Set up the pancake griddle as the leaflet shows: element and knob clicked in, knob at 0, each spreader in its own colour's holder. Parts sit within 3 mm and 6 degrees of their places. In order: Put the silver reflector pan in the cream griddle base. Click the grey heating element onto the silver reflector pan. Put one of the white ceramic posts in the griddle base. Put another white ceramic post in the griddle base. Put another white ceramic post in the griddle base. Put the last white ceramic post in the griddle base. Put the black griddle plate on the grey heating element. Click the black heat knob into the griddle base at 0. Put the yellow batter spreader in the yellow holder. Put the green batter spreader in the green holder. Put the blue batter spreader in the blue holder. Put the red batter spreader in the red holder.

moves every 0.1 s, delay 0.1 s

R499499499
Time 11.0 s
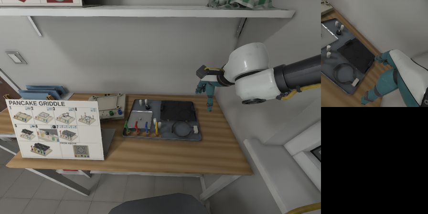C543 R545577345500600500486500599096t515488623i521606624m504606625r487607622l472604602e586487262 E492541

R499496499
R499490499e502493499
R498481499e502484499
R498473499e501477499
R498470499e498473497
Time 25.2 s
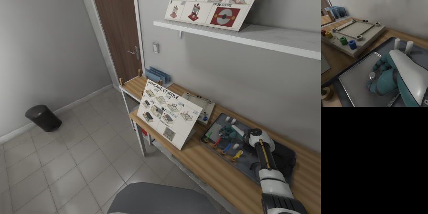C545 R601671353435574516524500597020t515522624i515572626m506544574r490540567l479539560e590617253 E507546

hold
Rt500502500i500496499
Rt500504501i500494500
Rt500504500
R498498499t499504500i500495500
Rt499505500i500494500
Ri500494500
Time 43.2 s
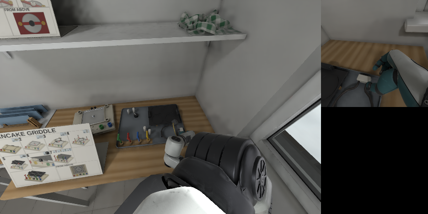C546 R536658348492574566599500512021t515522625i515572626m507544574r490540566l478539560e572620260 E451546

hold
R498507507
R497516515
R496520519
R496518518
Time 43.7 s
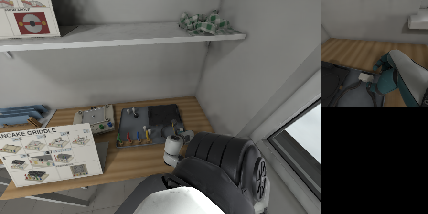C545 R536663352492574566599500512021t515522625i515572626m507544574r490540566l478539560e571621263 E451546

R497514513
R498509508
R498504504
hold
hold
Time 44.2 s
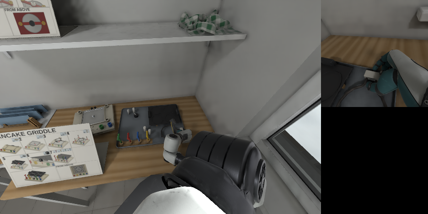C546 R535668357492574567599500512021t515522625i515572626m507544574r490540566l478539560e568623267 E451546

hold
hold
R499500500
R499501501
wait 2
Rt500507500i499495500
hold
Rt500506500i500495500
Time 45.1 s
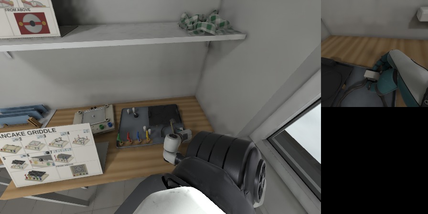C545 R535668358493574567599500511019t515523625i515571626m507544574r490540566l478539560e568623267 E451546

Rt500506500i500493500
Rt500505500i500493500
Ri500494500
Rt500502499
Rt501513496i502486496m500500499r500500499l501500499
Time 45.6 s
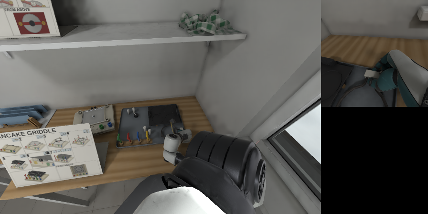C546 R535669358492574566599500512007t515531625i515564626m507544574r490540566l478539560e568623267 E451546

Rt503525490i505475490m500500497r500500497l501500497
Rt504533485i506468484
Rm500500497r500500497l501500497
Ri502467483m500500497r500500497l501500498
R499497500i504467484m500500497l500500498
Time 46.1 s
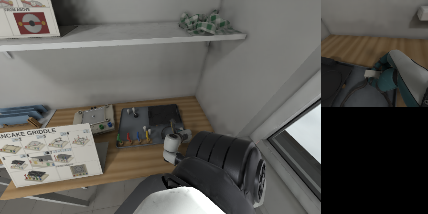C546 R535669357492574566599500512004t514534624i517562626m507544570r490540562l479539556e568623267 E451546

R499492500t506531486i505468484m500500497r500500497l500500498
R499486500
R498479501500499500500m500500497r500501497l500501498
R496474505500498500500
R490472515500494501500t508532486m500500497l500501498
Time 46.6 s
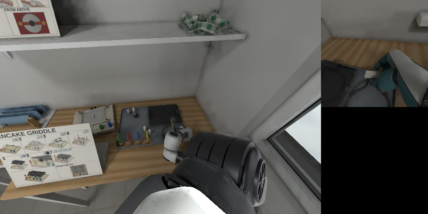C546 R535663358491574566599500513004t512534624i517561626m507544566r490540558l479540553e570622268 E451546

R484471528499489501500
R477474541499484501500t510532486m500501498r500501499l500501499
R473478549499481501500
R470481554499478502500
R470483556499477502500i505469485r499501499
